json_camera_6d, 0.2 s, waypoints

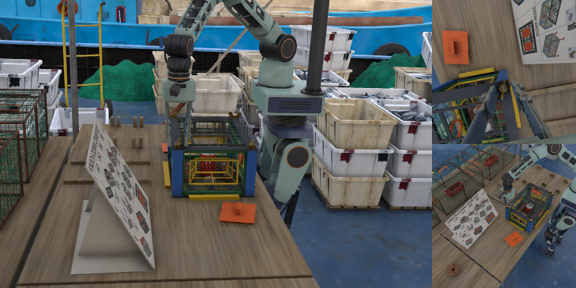R -117 -16 1643, -4 95 31, -98 2 -20, 36. Base. Camera 681, 4 -95 -31
{"arm": {"position": [-0.117, -0.016, 1.643], "rotation": [0.193, 0.311, -0.930, -0.980, 0.019, -0.197], "gripper": 0.036}, "base": [0.000, 0.000, 0.000]}

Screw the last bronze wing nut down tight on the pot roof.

{"arm": {"position": [-0.117, -0.012, 1.645], "rotation": [0.194, 0.310, -0.931, -0.980, 0.018, -0.198], "gripper": 0.000}, "base": [0.000, 0.000, 0.000]}
